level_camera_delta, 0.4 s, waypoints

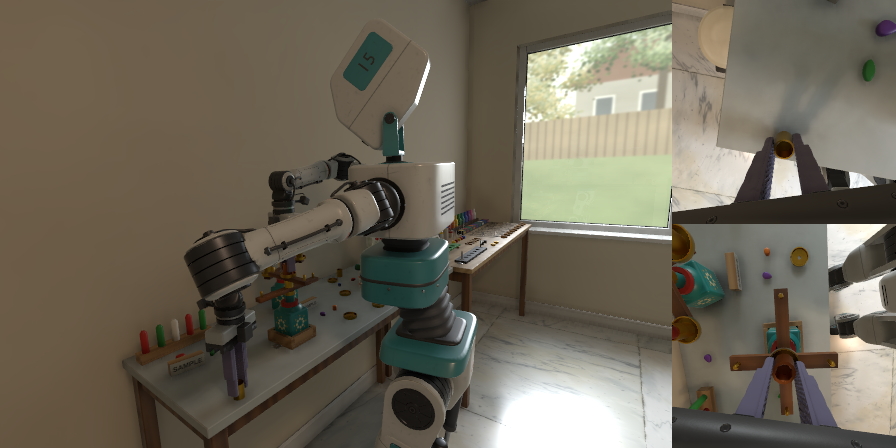R -160 293 1032, 0 100 0, 62 0 -79, 31. L -254 500 751, 0 100 0, 33 0 94, 26. Base. Camera 528, -1 16 99, 100 4 0

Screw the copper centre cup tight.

R500500500500501500514 L500500500500500500474 B500500500
